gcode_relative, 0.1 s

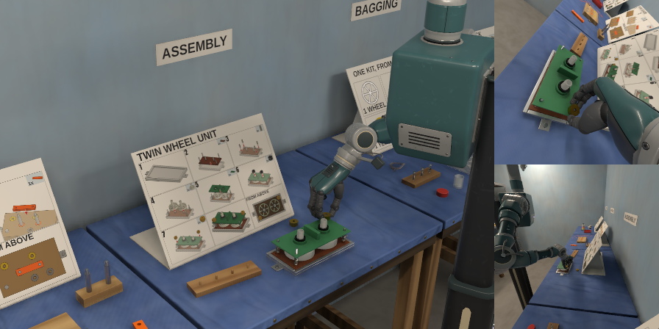R 321 -144 65, 0 0 -100, 53 85 0, 18, tips 15 30 124, 24 64 125, 7 63 126, -10 40 62, -21 39 56. Base. Camera -258 1300 980, 44 -78 -45, -87 -50 1

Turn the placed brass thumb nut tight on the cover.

G91 G1 X0.0 Y0.0 Z0.0 A-0.1 B0.0 C-11.5 S3.4
